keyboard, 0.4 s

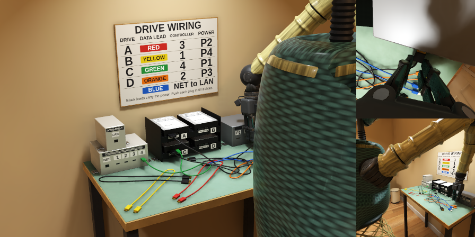R 276 567 1544, 5 99 -12, 90 1 43, 23. Base. Camera 619, -1 30 95, 100 3 0

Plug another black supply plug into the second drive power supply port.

> a1 r1 w3 x8
